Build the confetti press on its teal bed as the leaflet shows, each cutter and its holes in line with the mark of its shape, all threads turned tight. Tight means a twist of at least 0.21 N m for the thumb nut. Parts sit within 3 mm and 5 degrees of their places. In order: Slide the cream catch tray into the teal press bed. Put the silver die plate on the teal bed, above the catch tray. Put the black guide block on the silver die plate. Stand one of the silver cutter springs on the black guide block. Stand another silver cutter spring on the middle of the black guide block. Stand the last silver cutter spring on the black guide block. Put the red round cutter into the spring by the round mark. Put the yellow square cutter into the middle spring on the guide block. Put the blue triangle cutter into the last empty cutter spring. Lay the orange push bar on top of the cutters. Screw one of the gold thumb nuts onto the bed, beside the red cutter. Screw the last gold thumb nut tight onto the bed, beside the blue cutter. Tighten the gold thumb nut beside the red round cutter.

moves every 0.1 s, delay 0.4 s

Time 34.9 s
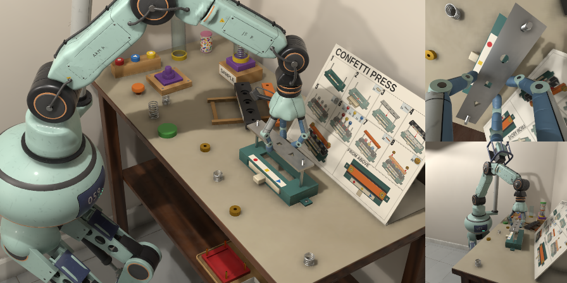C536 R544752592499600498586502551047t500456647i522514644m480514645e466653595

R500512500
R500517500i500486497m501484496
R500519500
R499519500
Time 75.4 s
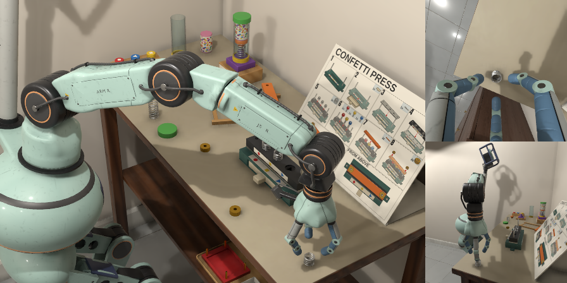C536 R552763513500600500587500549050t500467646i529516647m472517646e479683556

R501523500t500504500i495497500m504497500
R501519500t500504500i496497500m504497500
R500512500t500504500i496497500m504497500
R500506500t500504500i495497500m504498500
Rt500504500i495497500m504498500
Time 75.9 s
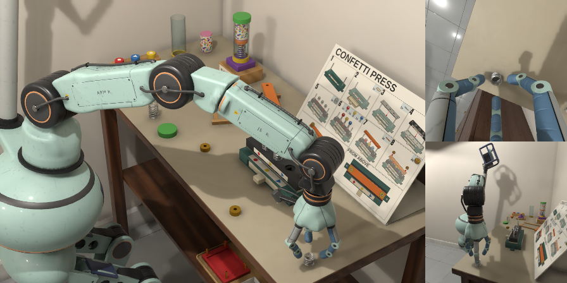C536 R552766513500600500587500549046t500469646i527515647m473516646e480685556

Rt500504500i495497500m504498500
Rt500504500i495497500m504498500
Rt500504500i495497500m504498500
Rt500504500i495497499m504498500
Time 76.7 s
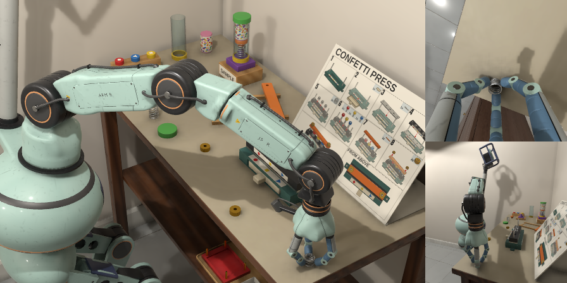C536 R552773512500600500587500549023t500479646i515509647m483510647e481688556

Rt500508497
R500498500
R500489501
R500478504
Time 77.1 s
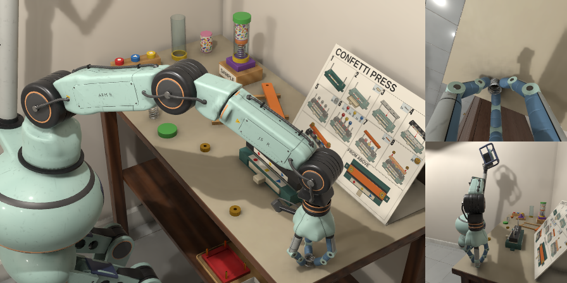C536 R552773512500600500587500549020t500480646i514508646m484509646e481688556

R496467518
R492462535
R487462547499499501500
R483466553
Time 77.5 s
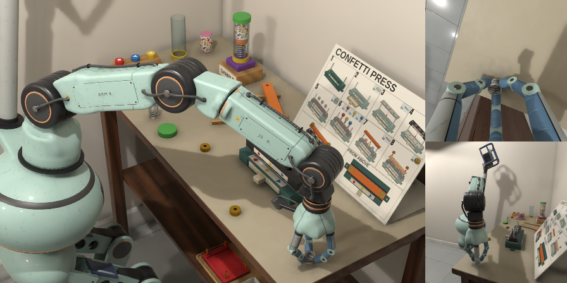C536 R552770513500600500587500549020t500480646i513507646m484509646e480687556

R482470556
R482473557501499500500
R485476560
R489481562501499501500
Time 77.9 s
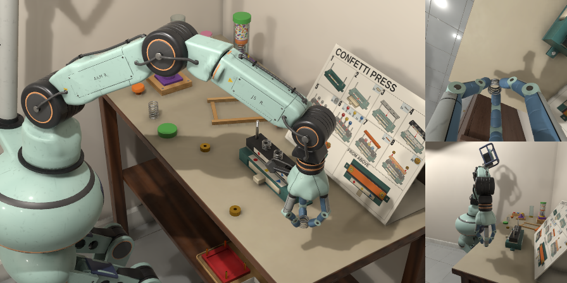C536 R548755529500600499587500550020t500480646i513507646m484509646e476670566

R498490563
R506502559
R514519546500499501500
R517531532
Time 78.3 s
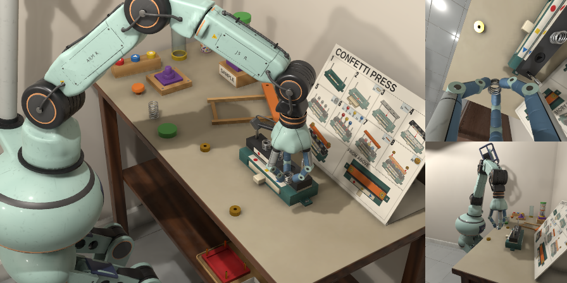C536 R541743555501600500586500551020t500480646i513507646m484509646e466653581

R512531516
R506524505
R501514501
hold
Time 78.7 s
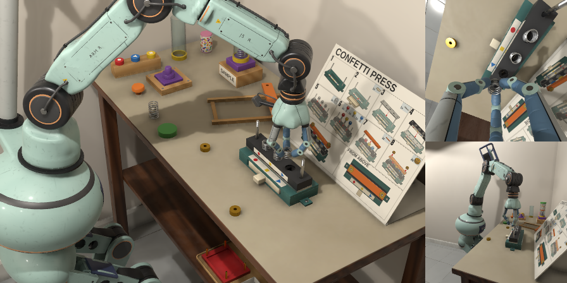C536 R544745576500600499586501551020t500480646i513507646m484509646e465651592

hold
hold
hold
Ri491494495m509494495
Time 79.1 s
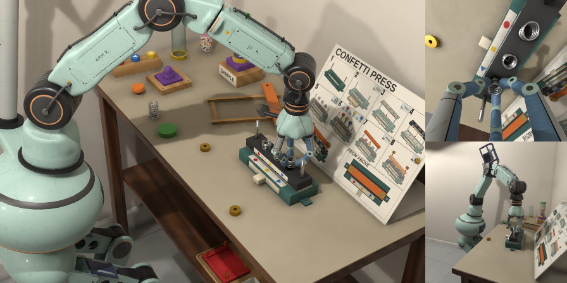C536 R548756580499600499586501552020t500480646i513507646m484509646e471657593

R500503500500500499500
R500505500
R500505500
R500504500
R500504500
R500504500
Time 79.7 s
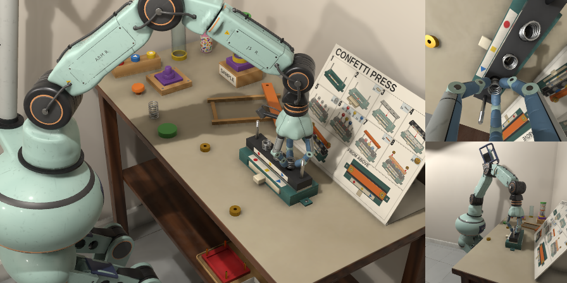C536 R548756580500600500586500552020t500480646i514507646m484509646e470656593

R500504500
R500500500
hold
Rt500509496i490496496m508495497
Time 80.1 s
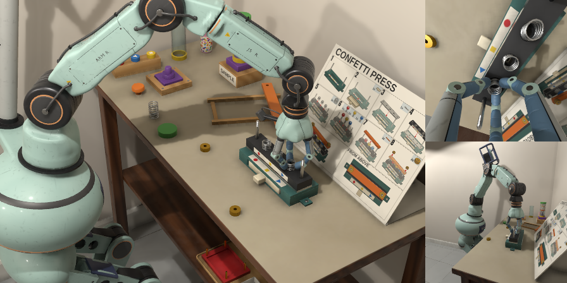C536 R548758580501600500586500552019t500480646i514507646m484509645e471657593

hold
hold
hold
hold
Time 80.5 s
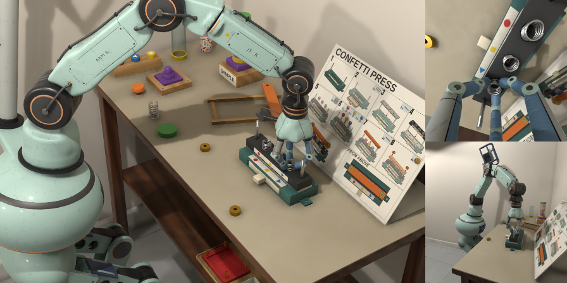C536 R548758580501600500586500552020t500480646i514507646m484509645e471657593

R500502499
R500504499
hold
R500500500
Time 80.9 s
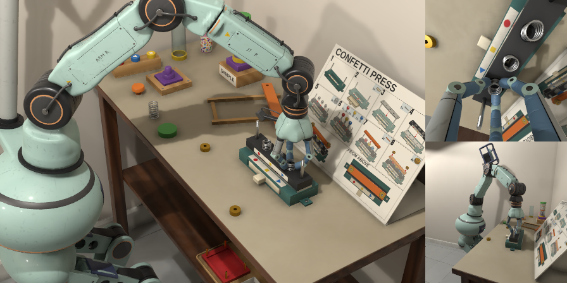C536 R548758580501600500586500552020t500481646i513508646m484509646e471657593

Ri492494495m510493495
hold
hold
hold
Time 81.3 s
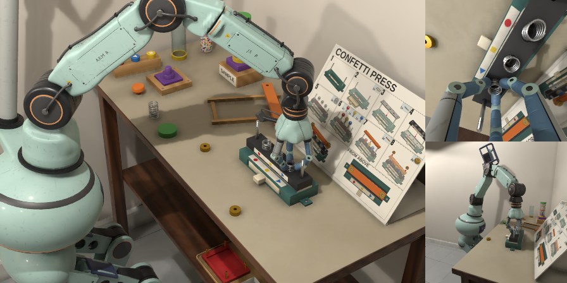C536 R548759580500600500586500552020t500481646i513508646m484509646e471657593

hold
Rt500506498i494496497m507496497
R501499500t500502499i498499499m502499499
Rt500499500i501501500m499501500
R500500500t500497500i503502500m497502500
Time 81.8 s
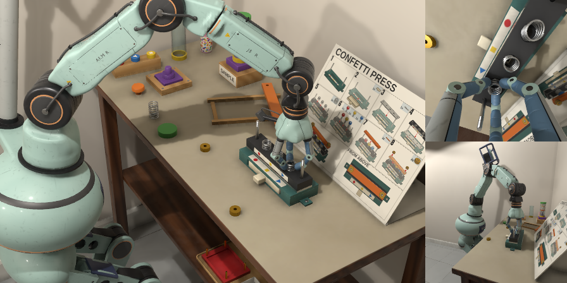C536 R548759580500600500586500552020t500481646i513508646m483509646e471657593

Rt500495500i506503500m496502500
Rt500483500i517510500m487508500
Rt500487500i515508500
Rt500492500
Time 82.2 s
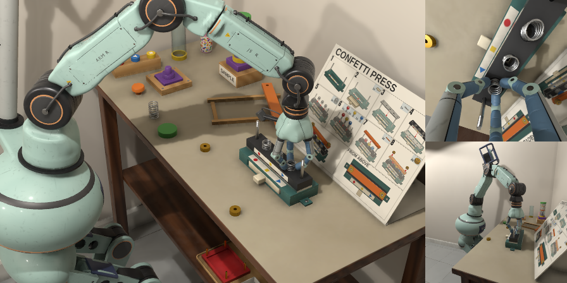C536 R548758580500600500586500552022t500480646i514508646m483510646e471657593

hold
hold
hold
hold
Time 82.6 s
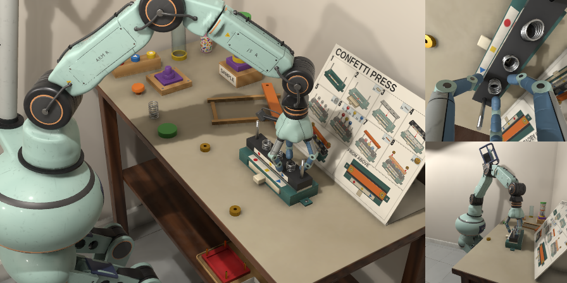C536 R548758580500600500586500552052t500465646i529516646m471517646e471657593

R500499500
R500497500
R500492500
R500483500
R498475503
R489468514499500498500
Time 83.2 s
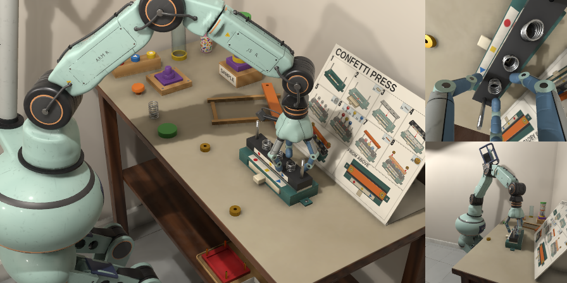C536 R548758580500600500586500552056t500464646i531518646m469518646e471657593

R479467526498499495500
R469474537495499490500
R463482544494498486500
R460488548498497483500
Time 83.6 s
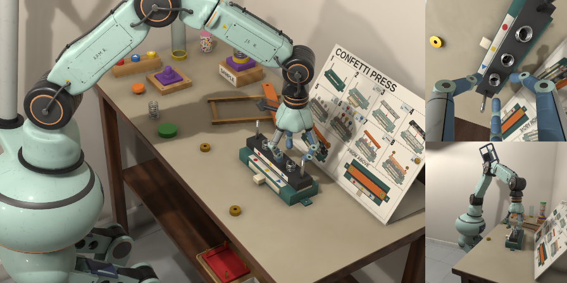C536 R547750581501600499586499552056t500464646i531518646m469518646e468654593

R459493548503496482500
R459496546507496482500
R459498546510496482500
R458499548512495484500
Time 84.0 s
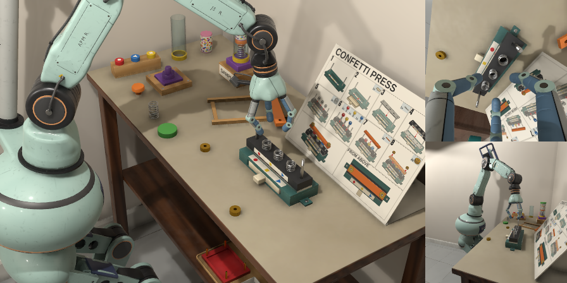C536 R536740595515599493584491554056t500464646i531518646m469518646e449639602

R458500548512494487500
R458502549512493492500
R458503550512493497500
R459504551511493501500
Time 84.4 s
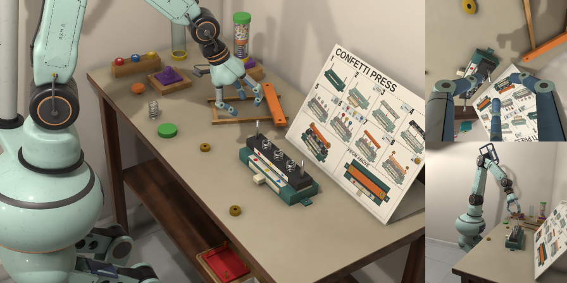C536 R517737620546589505572460556056t500464646i531518646m469518646e424629604

R459504552510493504500
R458505552509493507500
R457505553508492508500
R456506553506492509500
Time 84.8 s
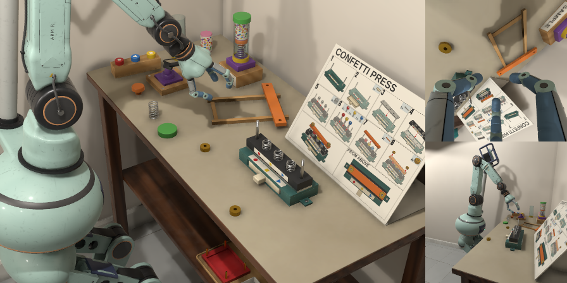C536 R499738641554581525561442554056t500464646i531518646m469518646e410626600

R456506553504493511500
R456507552500493513500
R456507552496493515500
R455508552491493517500
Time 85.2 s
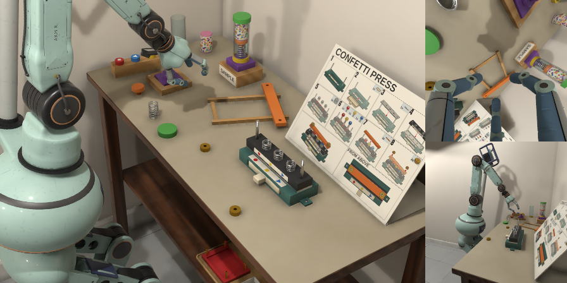C536 R482740663543581540561441553056t500464646i531518646m469518646e410626598

R456510551488494518500
R456511551485494518500
R457512549483495515500
R456513548481496508500
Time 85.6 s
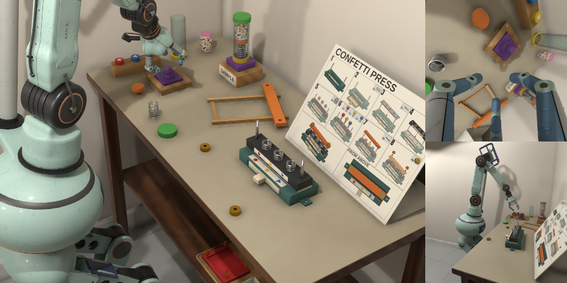C536 R463743684523588542566454560056t500464646i531518646m469518646e416627603

R455515546481496503500
R459515541486497499500
R464514535490498498500
R472510525495499499500
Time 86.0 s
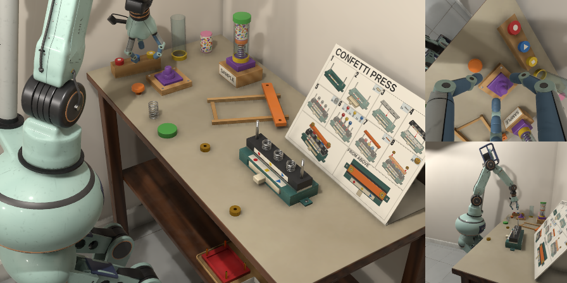C536 R444748705499598521568485572056t500464646i531518646m469518646e424633622

R482507516499499500500
R491504508
hold
hold
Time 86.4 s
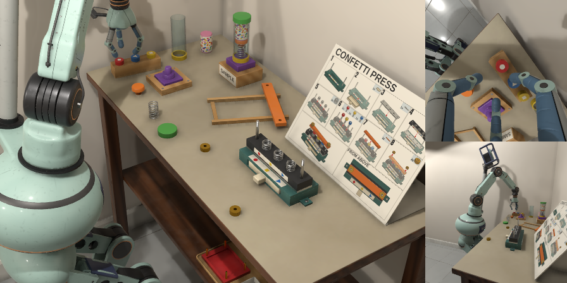C536 R428753721500600501565499576056t500464646i531518646m469518646e421645646

R500499500500500500500
hold
R500502500t500504500i496498500m504498500
R500511501
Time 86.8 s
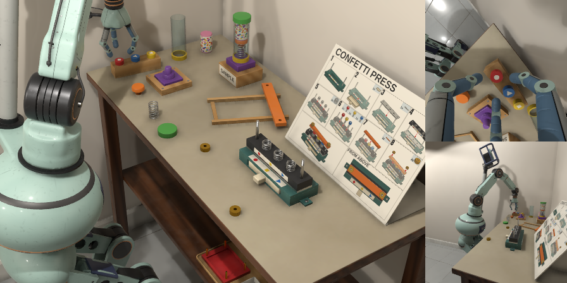C536 R423755725500600500565500576056t500464646i531518646m469518646e420648651

R499518501t500504500i496498500m504498500
R499520501t500504500i496498500m504498500
R500518500t500504500i496498500m504498500
R500511500t500504500i496498500m504498500
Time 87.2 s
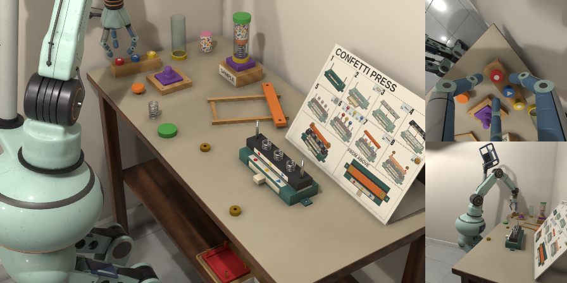C536 R423756725500600500565500576052t500466646i530517646m470517646e420648651

R500505500t500504500i496498500m504497500
R500502500t500504500i496498500m504497500
Rt500504500i496498500m504497500
Rt500504500i496498500m504498500
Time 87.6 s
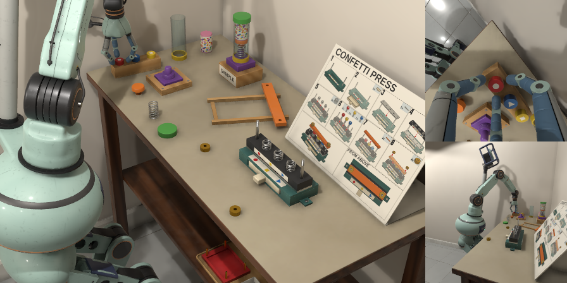C536 R423764725500600500565500576041t500471646i525514646m475515646e420651655

Rt500504500i496498500m504498500
Rt500504500i496498500m504498500
Rt500499500i496498500m500499500
Rt500502499i496498498m504497498
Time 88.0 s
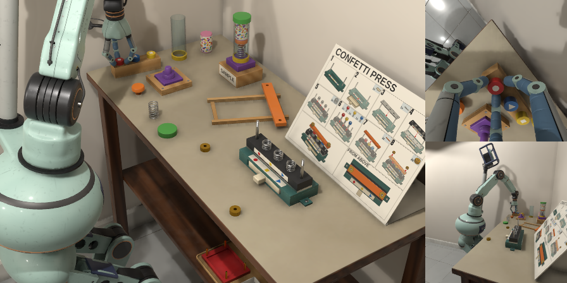C536 R423765726500600500565500576031t500477646i520512646m480511646e420651655

Rt500507497i492495495m510495495
Rt500510496i490494494m513494494
Rt500507497i493495496m510495495
Rm509495496
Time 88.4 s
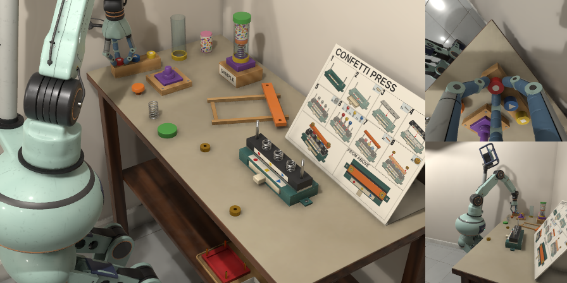C536 R423765725500600500565500576027t500478647i518510647m481510647e420651655

hold
R499500499
hold
hold
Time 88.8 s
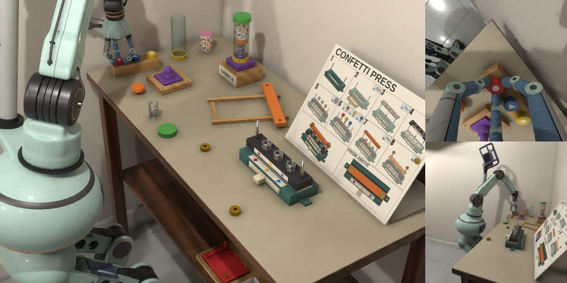C536 R423765725500600500565500576024t500479646i517510646m483510646e420651655

R500499500t500508497i491495496m509494496
R500495500
R500489500m510494495
R500477500i491494496
R501465499t500508497m511493495
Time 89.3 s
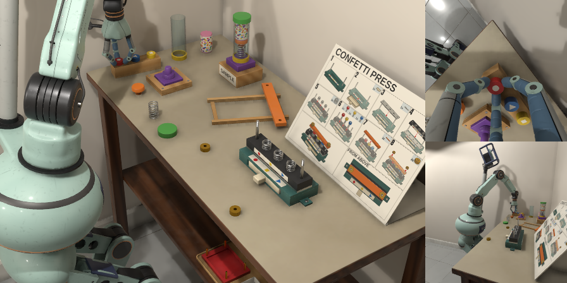C536 R423765725500600500565500576024t500479646i517510646m483510646e420651655

R510461490500501500500i490494495
R520465480500502500500t500509496
R531472467499502500500t500510496i489494495m511493494
R537481457499503500500m512492494
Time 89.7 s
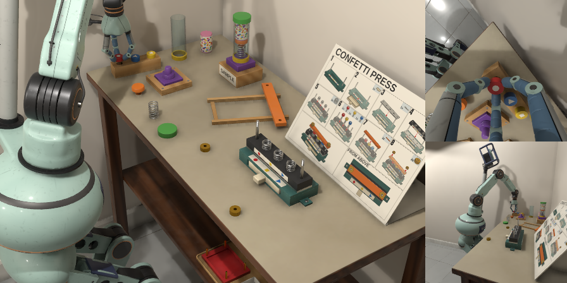C536 R423761725500600500565500576024t500479646i517510646m483510646e420649653

R540488452500503500500i489493495
R540491449500503500500
R539492448499503500500
R538493447499504500500
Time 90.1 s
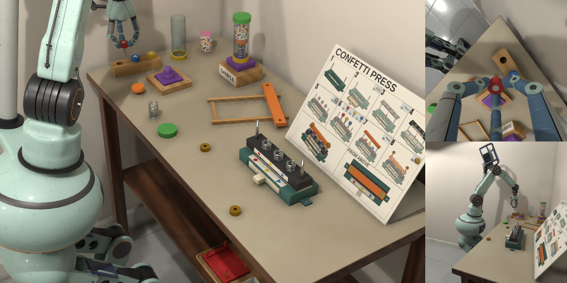C536 R431744716500600500566500575024t500479646i517510646m483510646e422641640

R537493448499504500500
R537494448499504500500
R537494447499504499500
R537494447499504499500
